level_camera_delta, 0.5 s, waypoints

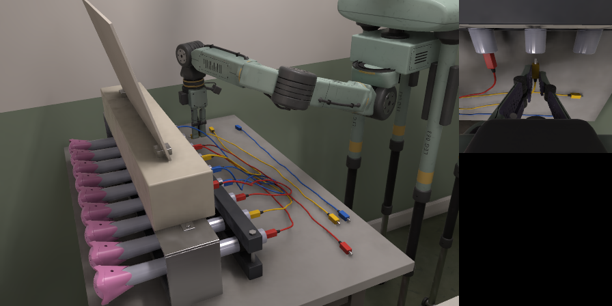R -121 534 1229, 1 100 0, -39 0 92, 12. Base. Camera 600, -2 45 89, 100 4 0

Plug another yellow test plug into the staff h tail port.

R488501495501497501488 B500500500
